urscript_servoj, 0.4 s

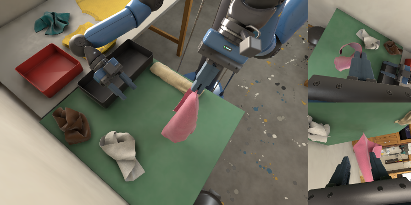R joints 12 21 68 62 -100 -97, 548 -118 950, 0 89 -47, -100 0 1, 45. L joints -18 12 135 -7 -111 -150, 510 104 1145, 59 -7 -81, 21 -95 24, 3. Torso joints 763. Base. Camera 763 158 1503, -38 -28 -88, -60 80 1
servoj([0.2096, 0.3586, 1.1847, 1.0735, -1.7436, -1.6888]) # right
rq_move(132) # right
servoj([-0.3109, 0.2029, 2.3612, -0.1221, -1.9354, -2.6162]) # left
rq_move(247) # left
set_torso([0.763])
set_base([0.000, 0.000, 0.0000])

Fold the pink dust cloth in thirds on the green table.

servoj([-0.3105, 0.2026, 2.3618, -0.1215, -1.9353, -2.6172]) # left
rq_move(245) # left
set_base([0.000, 0.000, 0.0001])
